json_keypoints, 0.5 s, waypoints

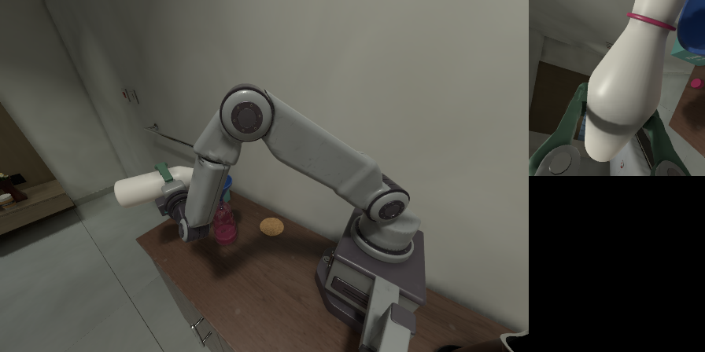R 517 216 297, 96 -27 -2, -3 -6 -100, 78. Camera 53 388 569, 51 -69 -52, -80 -59 0
{"arm": {"points": [401.6, 247.8, 298.5, 518.8, 218.7, 345.6, 515.5, 212.5, 247.5]}}

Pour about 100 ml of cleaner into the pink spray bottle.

{"arm": {"points": [401.5, 247.7, 300.1, 517.8, 217.0, 343.7, 516.5, 214.3, 255.0]}}
